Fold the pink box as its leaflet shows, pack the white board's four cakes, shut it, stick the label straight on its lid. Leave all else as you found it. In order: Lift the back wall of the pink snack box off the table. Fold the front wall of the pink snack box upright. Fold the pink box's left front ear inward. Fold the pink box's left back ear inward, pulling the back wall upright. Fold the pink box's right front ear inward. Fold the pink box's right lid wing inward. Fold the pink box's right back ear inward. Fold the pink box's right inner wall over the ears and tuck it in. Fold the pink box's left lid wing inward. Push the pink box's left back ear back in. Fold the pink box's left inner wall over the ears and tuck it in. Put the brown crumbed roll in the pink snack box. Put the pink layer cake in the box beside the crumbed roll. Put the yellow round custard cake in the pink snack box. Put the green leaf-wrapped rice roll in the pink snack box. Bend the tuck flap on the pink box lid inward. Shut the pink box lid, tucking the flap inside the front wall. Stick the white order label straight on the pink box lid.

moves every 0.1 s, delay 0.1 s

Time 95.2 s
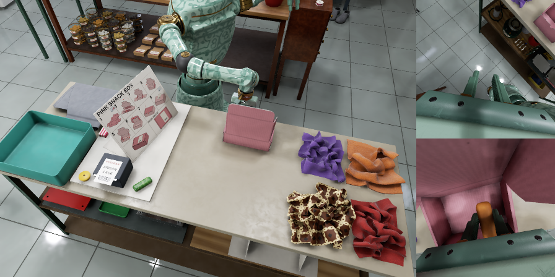C552 R532759483493597477404500528031e469705523 L607700628516588455406500466030e610700705

R489531498
R493529498
R496526499
R498522499
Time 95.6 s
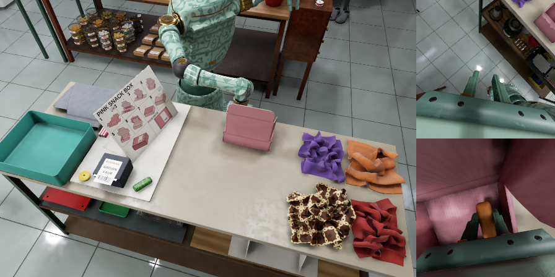C552 R528771482493597477404500528031e465712522 L607700628516588455406500466030e610700705

R499516500
R500508501
hold
hold
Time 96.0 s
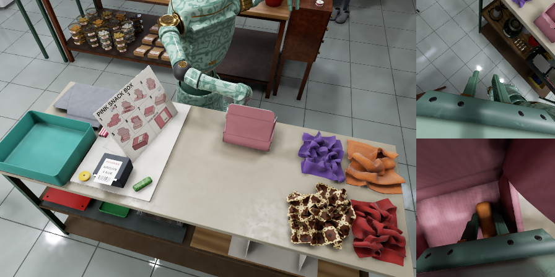C552 R528778482493597477404500528031e465716522 L607700628516588455406500466030e610700705

R500499500
R500499500500500500514
R500498500
R500496500
R500490501e498499500
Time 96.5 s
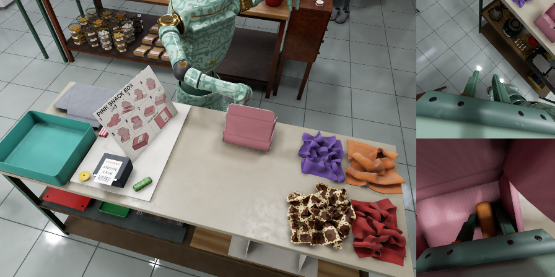C552 R528777482493597477404500528045e465716522 L607700628516588455406500466030e610700705

R501483501
R503474502
R505466503
R504461506500500501500
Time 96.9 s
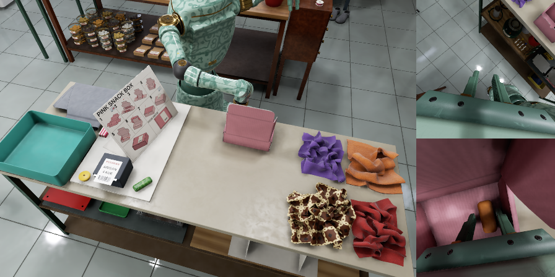C552 R528770482493597477404500528045e465713522 L607700628516588455406500466030e610700705

R500457508500500503500
R491455511501500506500
R483455513501500508500
R473456514501500509500
